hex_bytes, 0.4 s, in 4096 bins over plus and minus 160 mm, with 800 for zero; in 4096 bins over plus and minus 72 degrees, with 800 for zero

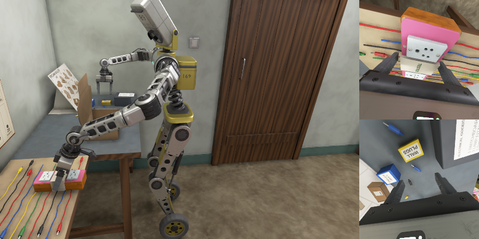R -526 548 1631, 0 97 -25, 100 -1 -1, 79. L -449 622 747, -40 91 -7, 15 0 -99, 102. Base. Camera 657, 2 41 91, 100 -5 0

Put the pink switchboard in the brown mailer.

A9476C78A7CC7FD70448880080080080080080012D800800800
